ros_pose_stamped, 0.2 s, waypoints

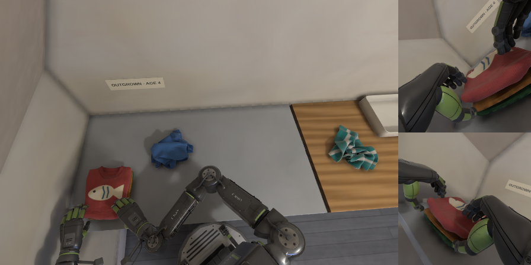R 475 194 75, 54 35 -76, 83 -5 56, 58, tips 15 10 124, 21 83 125, 4 83 125, -12 83 121, -28 85 109. L 552 307 74, 58 -21 -79, -67 43 -61, 58, tips 15 -10 124, 21 -83 125, 4 -83 125, -13 -83 122, -28 -85 109. Base. Camera 226 -18 920, 37 -29 -89, -61 -79 0
right_pose: {position: {x: 0.4753, y: 0.1943, z: 0.0746}, orientation: {x: 0.642, y: 0.686, z: 0.334, w: 0.080}}
right_gripper: {position: 0.0581}
right_thumb: {thumb_x: 0.0149, thumb_y: 0.0100, thumb_z: 0.1240}
right_index: {index_x: 0.0213, index_y: 0.0834, index_z: 0.1252}
right_middle: {middle_x: 0.0038, middle_y: 0.0829, middle_z: 0.1254}
right_ring: {ring_x: -0.0123, ring_y: 0.0832, ring_z: 0.1213}
right_little: {little_x: -0.0277, little_y: 0.0846, little_z: 0.1091}
left_pose: {position: {x: 0.5519, y: 0.3065, z: 0.0742}, orientation: {x: -0.471, y: 0.819, z: -0.251, w: 0.208}}
left_gripper: {position: 0.0583}
left_thumb: {thumb_x: 0.0147, thumb_y: -0.0099, thumb_z: 0.1243}
left_index: {index_x: 0.0207, index_y: -0.0831, index_z: 0.1254}
left_middle: {middle_x: 0.0039, middle_y: -0.0833, middle_z: 0.1254}
left_ring: {ring_x: -0.0127, ring_y: -0.0828, ring_z: 0.1216}
left_little: {little_x: -0.0276, little_y: -0.0846, little_z: 0.1093}
base: {forward: 0.0000, left: 0.0000, turn_left: 0.000}

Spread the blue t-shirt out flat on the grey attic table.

right_pose: {position: {x: 0.4744, y: 0.1946, z: 0.0764}, orientation: {x: 0.640, y: 0.689, z: 0.331, w: 0.081}}
right_gripper: {position: 0.0590}
right_thumb: {thumb_x: 0.0153, thumb_y: 0.0099, thumb_z: 0.1239}
right_index: {index_x: 0.0213, index_y: 0.0825, index_z: 0.1253}
right_middle: {middle_x: 0.0037, middle_y: 0.0831, middle_z: 0.1256}
right_ring: {ring_x: -0.0122, ring_y: 0.0837, ring_z: 0.1212}
right_little: {little_x: -0.0275, little_y: 0.0852, little_z: 0.1089}
left_pose: {position: {x: 0.5518, y: 0.3064, z: 0.0750}, orientation: {x: -0.472, y: 0.818, z: -0.255, w: 0.208}}
left_gripper: {position: 0.0577}
left_thumb: {thumb_x: 0.0148, thumb_y: -0.0097, thumb_z: 0.1244}
left_index: {index_x: 0.0204, index_y: -0.0829, index_z: 0.1250}
left_middle: {middle_x: 0.0040, middle_y: -0.0834, middle_z: 0.1249}
left_ring: {ring_x: -0.0128, ring_y: -0.0833, ring_z: 0.1216}
left_little: {little_x: -0.0278, little_y: -0.0857, little_z: 0.1089}
base: {forward: -0.0002, left: -0.0002, turn_left: 0.000}
